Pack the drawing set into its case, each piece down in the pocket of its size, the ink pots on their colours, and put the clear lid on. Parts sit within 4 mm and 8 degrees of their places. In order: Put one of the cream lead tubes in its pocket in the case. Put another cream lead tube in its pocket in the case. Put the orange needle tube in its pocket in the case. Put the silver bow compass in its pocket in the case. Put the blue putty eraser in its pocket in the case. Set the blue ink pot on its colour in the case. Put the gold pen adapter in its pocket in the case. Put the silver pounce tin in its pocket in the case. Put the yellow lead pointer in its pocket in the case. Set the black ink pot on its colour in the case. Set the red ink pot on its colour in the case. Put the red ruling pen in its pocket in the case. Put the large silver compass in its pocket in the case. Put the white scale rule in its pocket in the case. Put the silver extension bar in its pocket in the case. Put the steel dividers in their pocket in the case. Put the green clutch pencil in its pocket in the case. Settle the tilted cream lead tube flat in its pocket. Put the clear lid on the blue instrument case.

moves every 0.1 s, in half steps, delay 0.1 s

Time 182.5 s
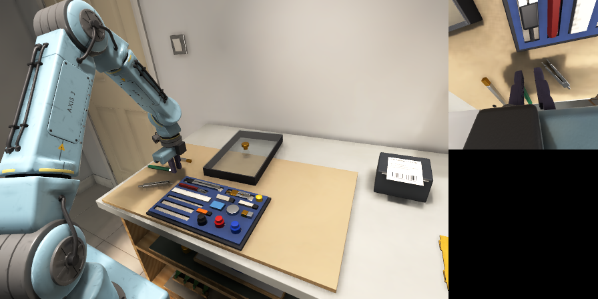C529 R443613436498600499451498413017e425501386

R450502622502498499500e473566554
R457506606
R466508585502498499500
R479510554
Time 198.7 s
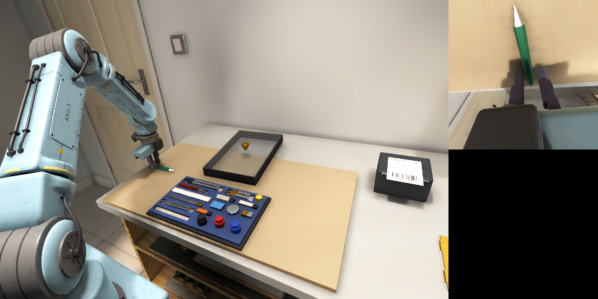C529 R420618453499600500459500409021e411511394

R502510499
R500506500
hold
R500502500
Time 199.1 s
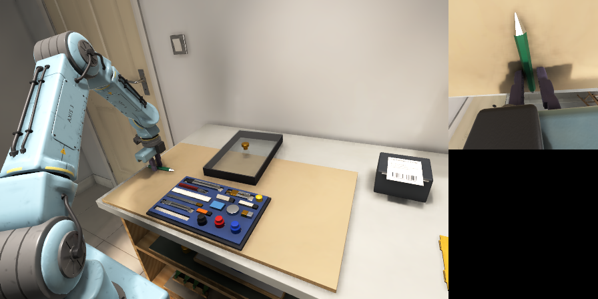C529 R421621452499600500459500409021e412512395

R500500500500500500479
R500500500
hold
hold
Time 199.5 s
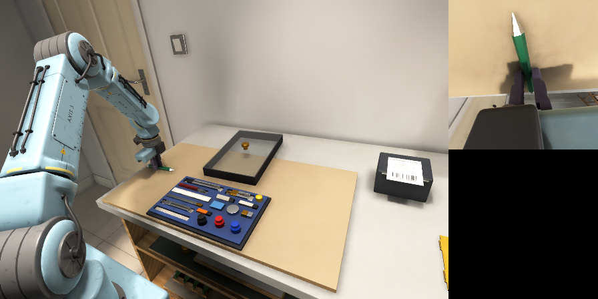C529 R421621452499600500459500409013e412512395

hold
hold
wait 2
R502494499
R503484497
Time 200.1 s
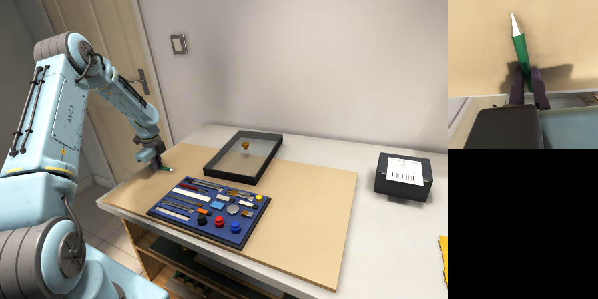C529 R421621452499600500459500409012e412512395

R508468482500502500500
R513456462
R522460433500504500500
R531476407498504501500
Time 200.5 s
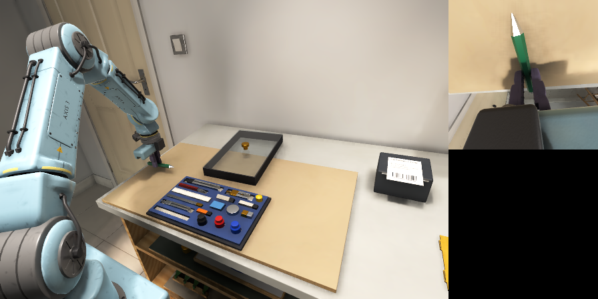C529 R422615448499600500458500409012e413506391

R538490392498504501500
R543496383498506501500
R543500379500506500500
R542500379500506500500
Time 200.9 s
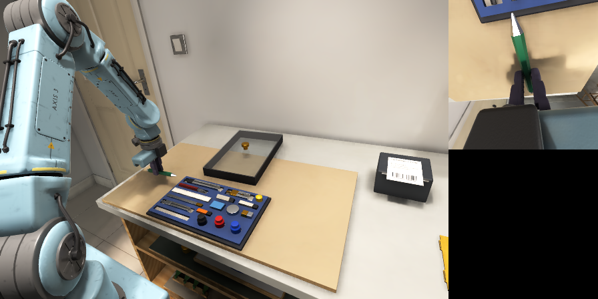C529 R430611426499600500455499411012e418494379

R540500382498506501500
R541502384498506501500
R535512401
R528520420500504500500
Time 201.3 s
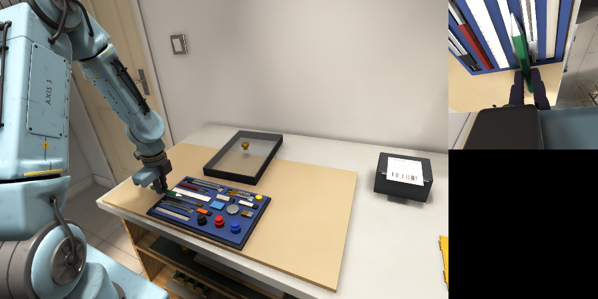C529 R440612400499600500451500413012e426486368

R516518450
R509512475
R503506492
hold
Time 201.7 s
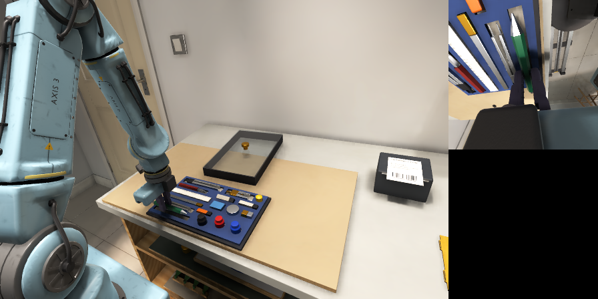C529 R444615388499600501450500414012e433486366

hold
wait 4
R500502500
R502504499500502500500
R502506499
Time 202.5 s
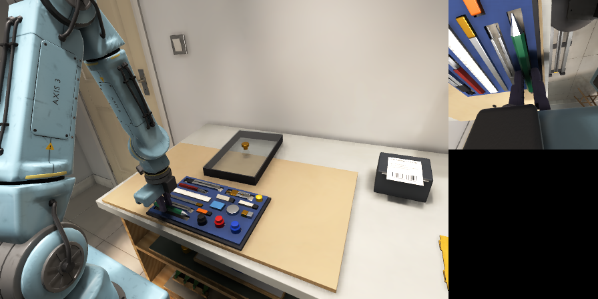C529 R444615388499600500450500414012e433486367

R500506500
R500508500
R500508500
R500508500
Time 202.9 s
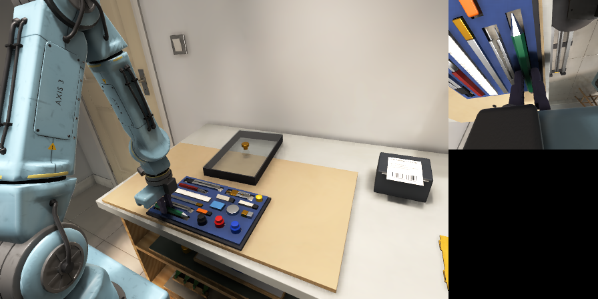C529 R444617388499600500449500414012e434487368

R500506500
hold
hold
R500500500500500500510
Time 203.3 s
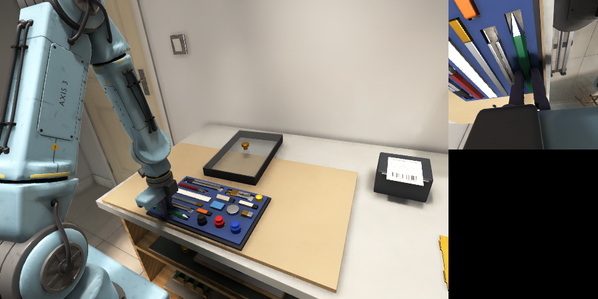C529 R444618388499600500449500414012e435488369

R500500500500500500503
hold
R500490500
R501478502
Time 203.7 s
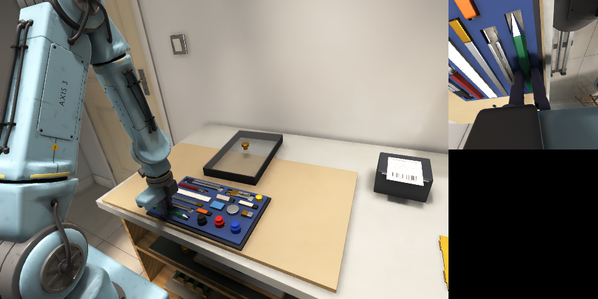C529 R444618388499600500449500414013e435488369

R505454507
R512436514
R529432534e486474456
R551442557500498500519
